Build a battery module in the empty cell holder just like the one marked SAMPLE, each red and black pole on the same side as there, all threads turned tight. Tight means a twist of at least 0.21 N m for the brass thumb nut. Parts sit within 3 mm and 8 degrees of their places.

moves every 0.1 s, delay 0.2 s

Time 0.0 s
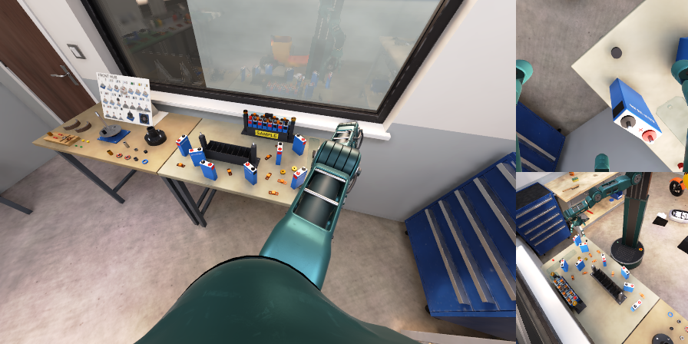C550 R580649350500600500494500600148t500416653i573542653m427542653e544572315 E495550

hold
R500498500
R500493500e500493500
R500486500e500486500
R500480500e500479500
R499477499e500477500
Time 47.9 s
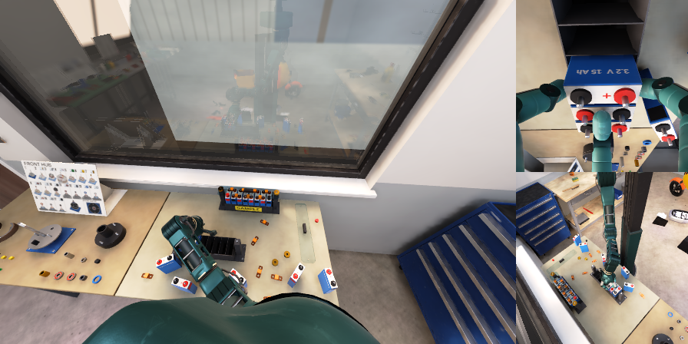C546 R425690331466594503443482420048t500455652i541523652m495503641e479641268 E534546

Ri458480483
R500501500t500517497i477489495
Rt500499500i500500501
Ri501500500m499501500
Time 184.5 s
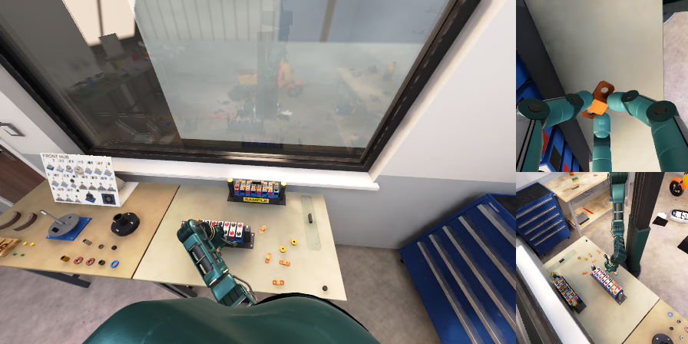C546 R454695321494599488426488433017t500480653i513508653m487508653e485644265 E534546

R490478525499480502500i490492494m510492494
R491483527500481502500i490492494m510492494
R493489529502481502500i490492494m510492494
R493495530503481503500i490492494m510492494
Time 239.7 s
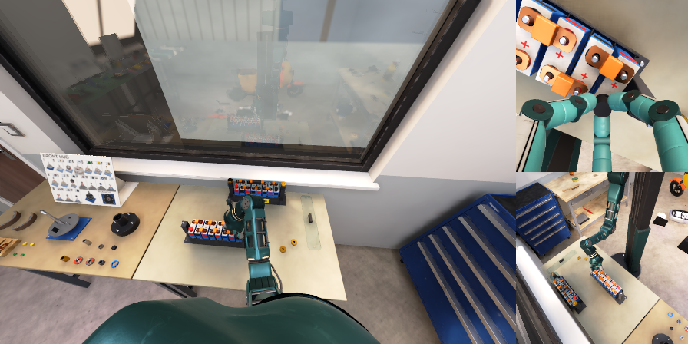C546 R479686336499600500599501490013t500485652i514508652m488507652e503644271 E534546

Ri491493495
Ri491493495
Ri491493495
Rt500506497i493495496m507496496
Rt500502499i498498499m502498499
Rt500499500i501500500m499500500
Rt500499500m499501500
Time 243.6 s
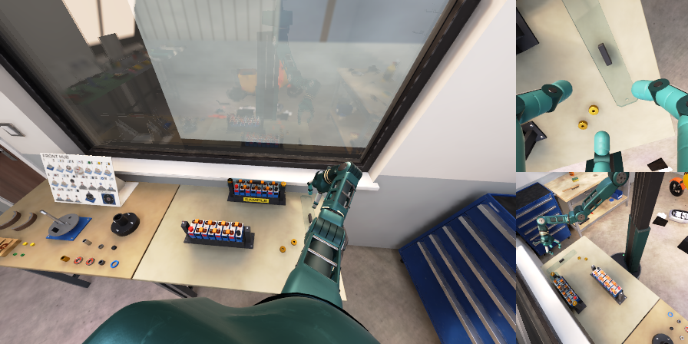C546 R574667367498600498548499412070t500457653i537522652m463522653e546613298 E534546

R502500501500501499500
hold
hold
hold
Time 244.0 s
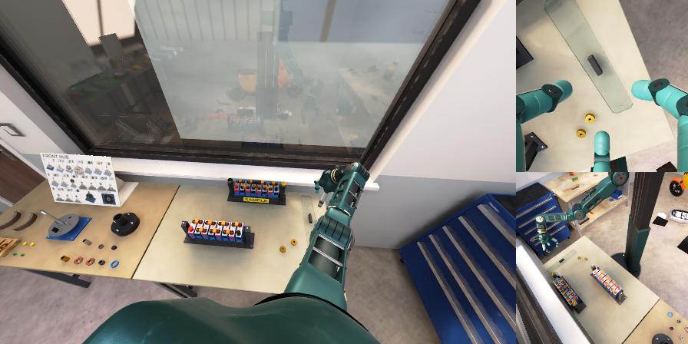C546 R579666367500600500543500410070t500457653i537522652m463522653e549611298 E534546

R499503500e499505499
R499509500e499510499
R500515499e500516499
R500520500e500520500
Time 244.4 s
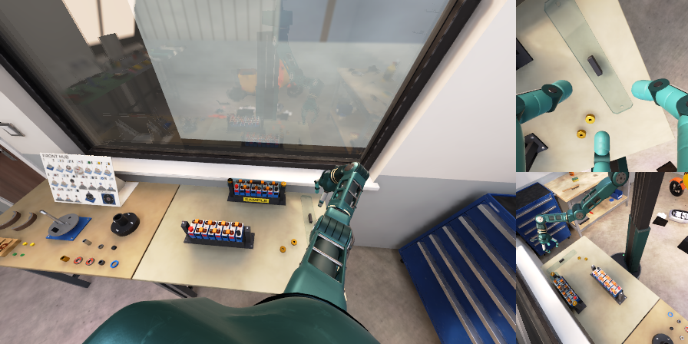C546 R579666367500600500543500410070t500457653i537522652m463522653e548612298 E534546

R500525500e500522500
R500526500e500521500
R500523500e500520500
R500520500e500520500
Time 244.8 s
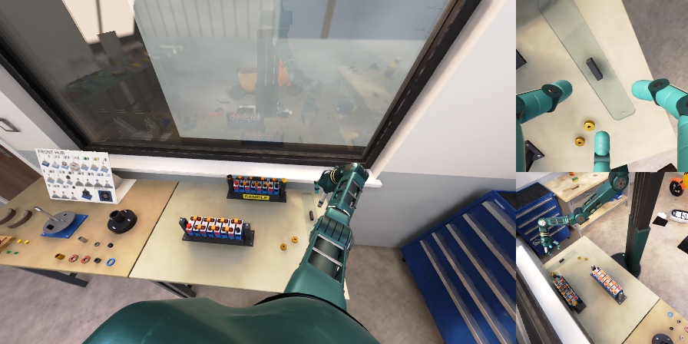C546 R579667367500600500543500410070t500457653i537522652m463522653e548612298 E534546

R500520500e500520500
R500520500e500520500
R500519500e500520500
R500518500e500520500
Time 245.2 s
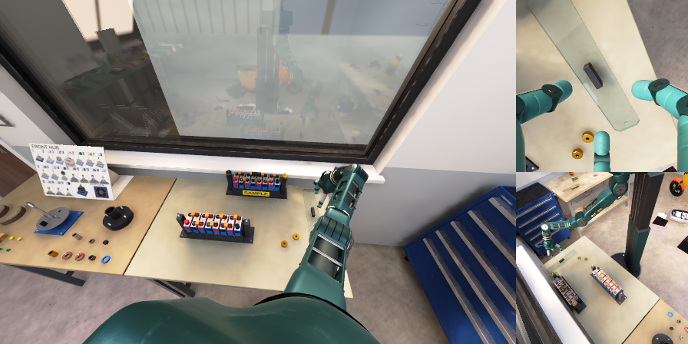C546 R579668367500600500543500410070t500457653i537522652m463522653e548612298 E534546

R500519500e500520500
R500520500e500520500
R500520500e500521500
R500520500e500521500
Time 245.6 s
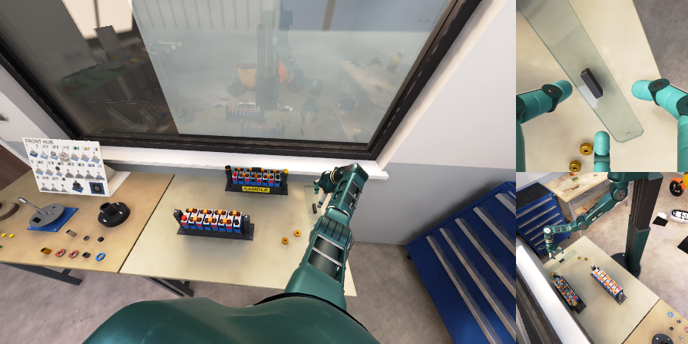C546 R579668367500600500543500410070t500457653i537522652m463522653e548612298 E534546

R500520500e500521500
R500517500e500521500
R500511500e500517500
R500505500
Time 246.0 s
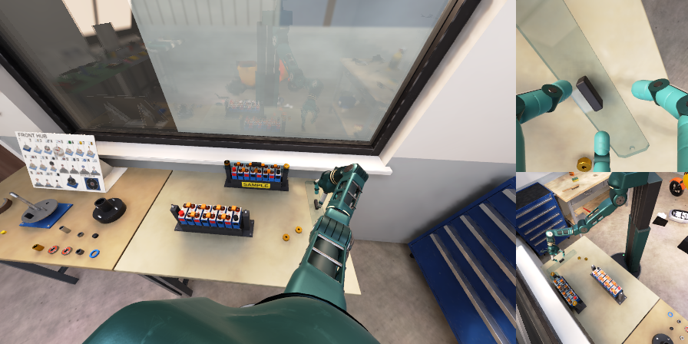C546 R579668367500600500543500410070t500457653i537522652m463522653e548612298 E534546

hold
hold
hold
hold
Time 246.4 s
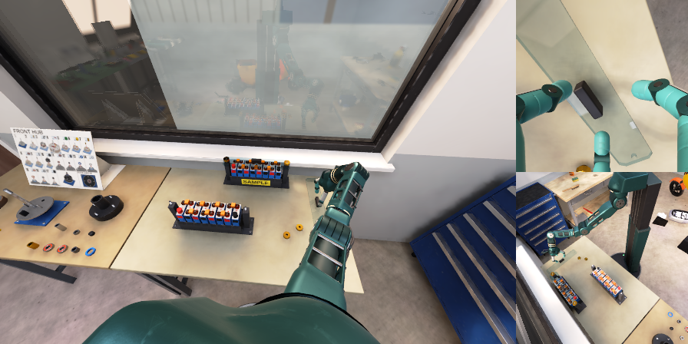C546 R579666367500600500543500410070t500457653i537522652m463522653e548612298 E534546

R500502500
R500504500
R500508500
R500511500
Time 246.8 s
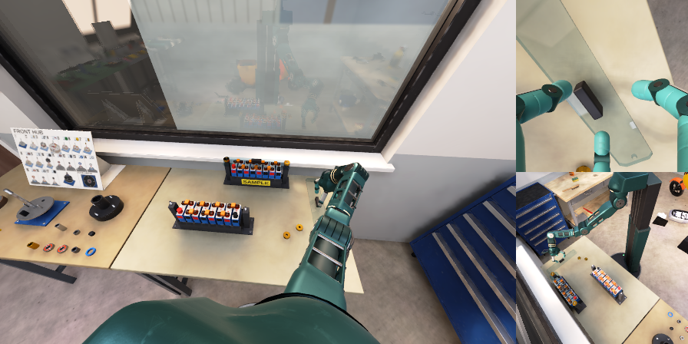C546 R579667367500600500543500410070t500457653i537522652m463522653e548612298 E534546

R500512500
R500512500
R500510500
R500506500
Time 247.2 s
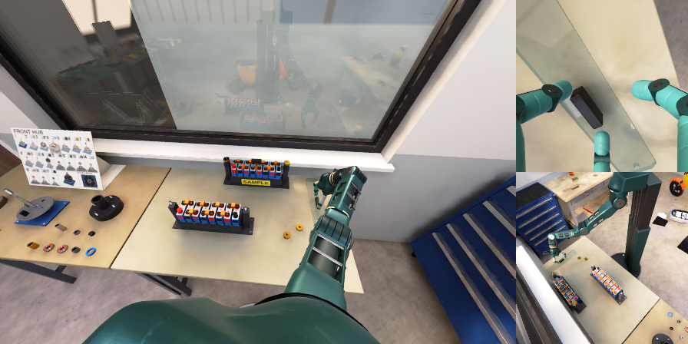C546 R579671367500600500543500410070t500457653i537522652m463522653e548612298 E534546

hold
R500501500
Rt500503500i498499500m503498500
R500500500t500509500i493496500m507496500
Rt500512500i490494500m511494500
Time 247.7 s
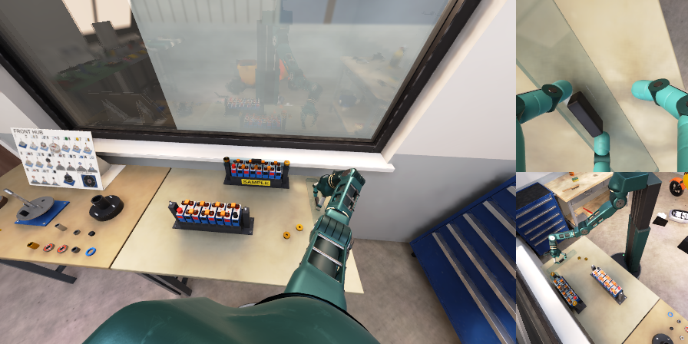C546 R579674367500600500543500410070t500457653i537522652m463522653e548611298 E534546

Rt500513500i490494500m511494500
Rt500499499i490494500m500500499
Rt500507497i495497498m509495497
Rt500518493i484491492m523487490
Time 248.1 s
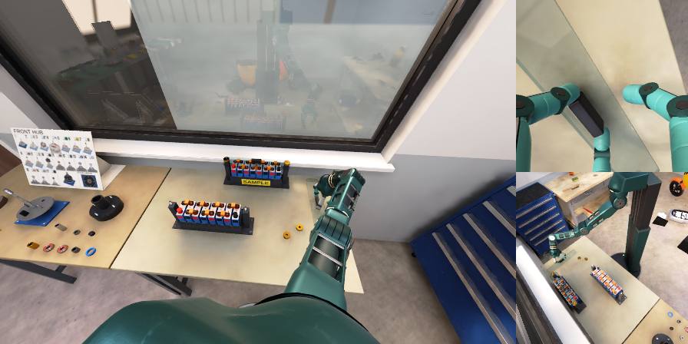C546 R579674367500600500543500410052t500465654i528516652m468518654e549611298 E534546

Rt500529488i475486484m534481482
Rt500530487i476486484m536479480
Rt500531487i485491491m537479480
Ri496498500
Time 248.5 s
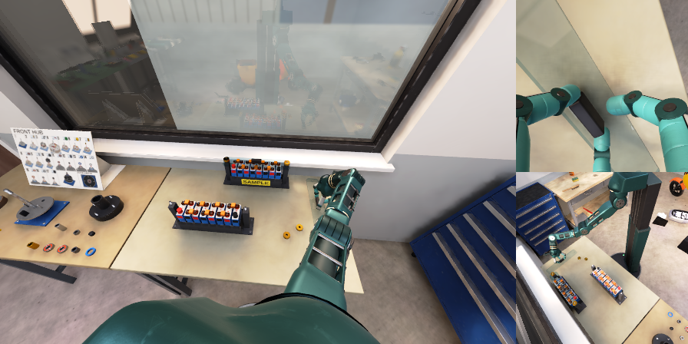C546 R579674367500600500543500410035t500466652i507504642m470518652e548611298 E534546

Ri502501504
hold
Rt500529488i501500501
hold
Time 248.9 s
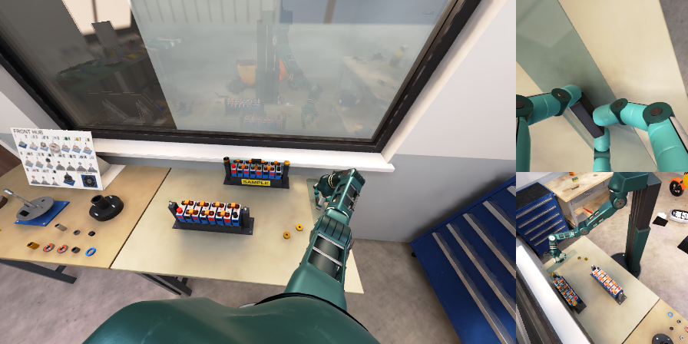C546 R579674367500600500543500410029t500467652i500500639m469518652e548611298 E534546

hold
R500499500
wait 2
R500497500
R500493500e500496499
R500488500e500489499
R500481500e500484499
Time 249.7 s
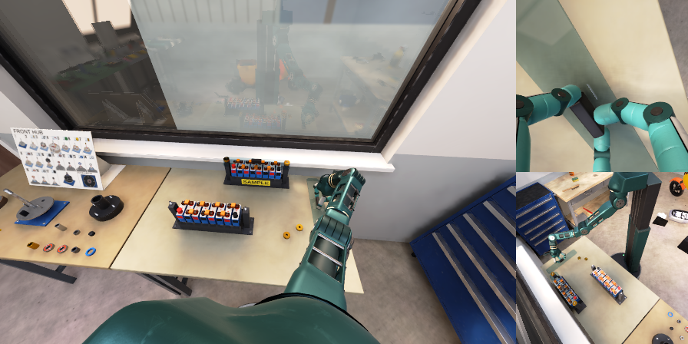C546 R579673367500600500543500410029t500467652i500500640m469518652e548612298 E534546

R500476499e499483499
R499476499e499482499
R499479500e500480500
R500481500e500480500
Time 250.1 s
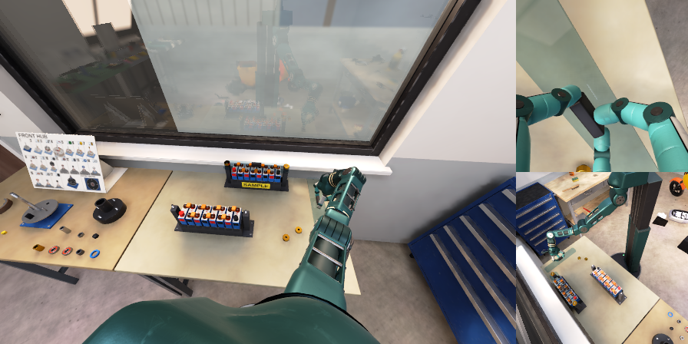C546 R579672367500600500543500410029t500467652i500500640m469518652e548613298 E534546

R500481500e500481500
R500480500e500481500
R500481500e500481500
R500482500e500482500
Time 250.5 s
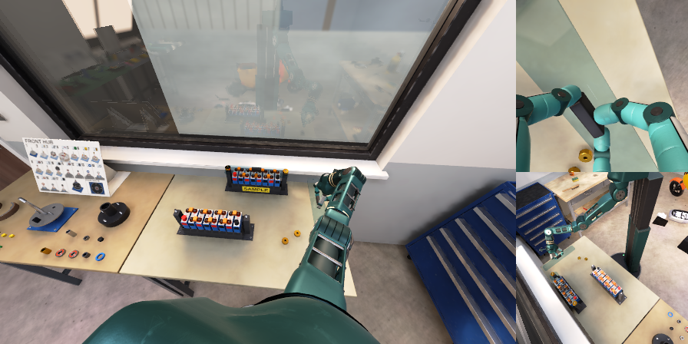C546 R579672367500600500543500410029t500467652i500500640m469518652e548613298 E534546

R500483499e500483499
R500481499m537480480e500482499
R500480500m537480480e500480500
R500481500m537480480e500480500
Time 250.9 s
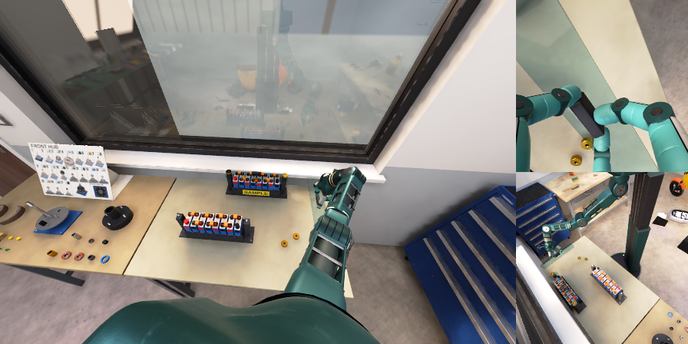C546 R579672367500600500543500410029t500467652i500500640m469518652e548613298 E534546

R500481500m537480480e500481500
R500481500m538480480e500482500
R500482500m538480480e500482500
R500484500m538480479e500482500
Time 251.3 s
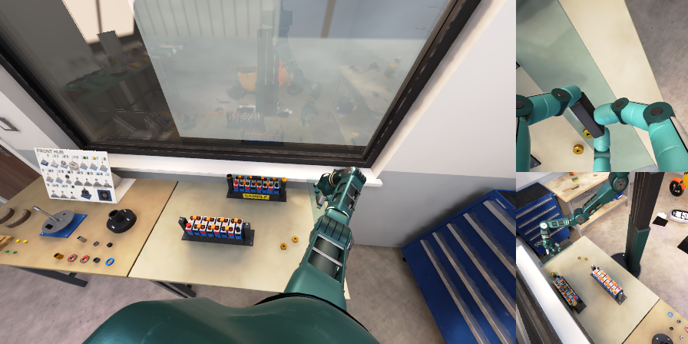C546 R579672367500600500543500410029t500467652i500500640m469518652e548613298 E534546

R500488500m538480479e500482500
R499493500m538480479e500488499
Rm538480479
R500500499500499500500m538480479
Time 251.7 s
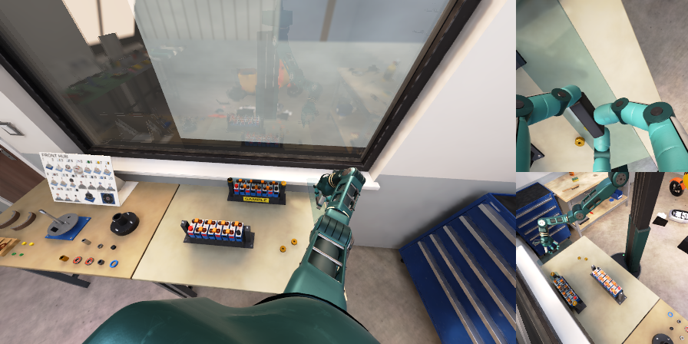C546 R579673367500600500543500410029t500467652i500500640m469518652e548612298 E534546

Rm538480479
Rm538480479
R499498500m538480479
R494497501500498501500m538480479
